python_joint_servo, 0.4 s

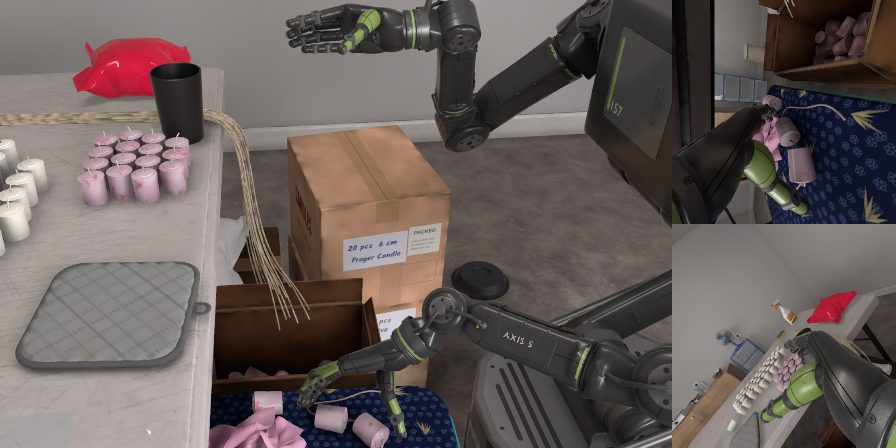R joints 41 18 -26 129 -9 -84 116, 551 -134 960, 82 56 -11, 56 -83 4, 96, tips 15 -12 123, 21 106 124, 4 106 125, -13 107 122, -28 104 102. L joints 23 25 -48 89 -8 -58 11, 536 182 480, 30 49 -82, -85 52 0, 96, tips 15 27 114, 21 -121 115, 4 -121 116, -13 -122 112, -28 -118 91. Torso joints 182. Camera 642 862 1275, -10 -83 -54, -99 12 0
right.servo_j([0.724, 0.315, -0.449, 2.259, -0.156, -1.459, 2.029])
right.gripper.move(0.096)
right.move_thumb(0.015, -0.012, 0.123)
right.move_index(0.021, 0.106, 0.124)
right.move_middle(0.004, 0.106, 0.125)
right.move_ring(-0.013, 0.107, 0.122)
right.move_little(-0.028, 0.104, 0.102)
left.servo_j([0.409, 0.430, -0.835, 1.554, -0.137, -1.015, 0.196])
left.gripper.move(0.096)
left.move_thumb(0.015, 0.027, 0.114)
left.move_index(0.021, -0.121, 0.115)
left.move_middle(0.004, -0.121, 0.116)
left.move_ring(-0.013, -0.122, 0.112)
left.move_little(-0.028, -0.118, 0.091)
torso.move(0.182)

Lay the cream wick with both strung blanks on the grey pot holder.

left.servo_j([0.411, 0.413, -0.835, 1.506, -0.161, -0.988, 0.210])
left.move_thumb(0.015, 0.015, 0.121)
left.move_index(0.021, -0.101, 0.126)
left.move_middle(0.004, -0.104, 0.126)
left.move_ring(-0.013, -0.102, 0.122)
left.move_little(-0.028, -0.102, 0.104)
